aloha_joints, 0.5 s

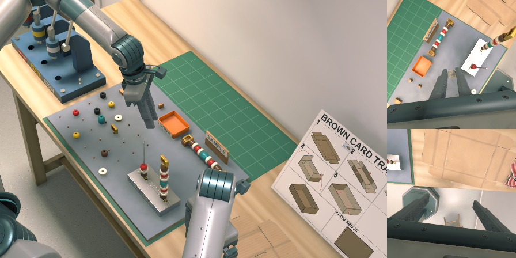R joints 111 74 -88 116 -74 107 -135, 463 -440 272, 0 0 -100, 0 -100 0, 128. L joints 113 28 -109 108 -81 64 32, 607 58 192, 18 -18 -97, -71 -70 0, 24. Torso joints 674. Base. Camera -8 -986 1480, 40 54 -74, 84 -54 5
[1.973, 0.494, -1.905, 1.884, -1.416, 1.113, 0.553, 0.18, 1.943, 1.285, -1.534, 2.024, -1.295, 1.875, -2.358, 1.00, 0.674, 0.000, 0.000, 0.000]

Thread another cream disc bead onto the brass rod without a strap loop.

[2.046, 0.375, -1.844, 1.977, -1.378, 1.131, 0.764, 0.00, 1.944, 1.283, -1.534, 2.024, -1.295, 1.875, -2.355, 1.00, 0.674, 0.000, 0.000, 0.000]
